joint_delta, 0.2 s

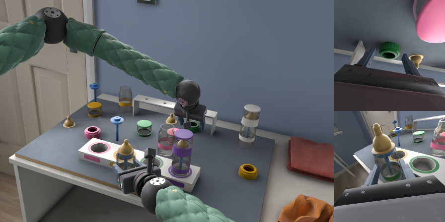R joints 87 56 -108 135 -16 -7 -89, 573 -1 74, 26 94 -22, 96 -27 0, 54. L joints 107 21 -120 86 -107 67 95, 961 77 45, 48 22 -85, -41 91 0, 74. Torso joints 488. Base. Camera 63 -633 675, 65 61 -45, 71 -70 6

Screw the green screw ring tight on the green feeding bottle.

R499500501501500500500495 L492498499491494494498500 B500500500
